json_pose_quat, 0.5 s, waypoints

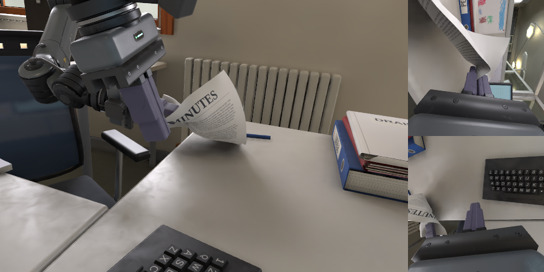R 490 -209 161, 31 20 -93, -7 -97 -23, 0. L 449 -4 116, 99 -8 -12, 10 -26 96, 6. Base. Camera 608 -538 291, -16 92 -36, 98 20 7
{"right": {"position": [0.490, -0.209, 0.161], "rotation": [0.111, -0.981, 0.054, -0.153], "gripper": 0.000}, "left": {"position": [0.449, -0.004, 0.116], "rotation": [0.426, 0.609, 0.434, 0.509], "gripper": 0.006}, "base": [0.000, 0.000, 0.000]}

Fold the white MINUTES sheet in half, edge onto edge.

{"right": {"position": [0.491, -0.209, 0.161]}, "left": {"position": [0.445, -0.040, 0.048], "rotation": [0.412, 0.621, 0.507, 0.434], "gripper": 0.004}}
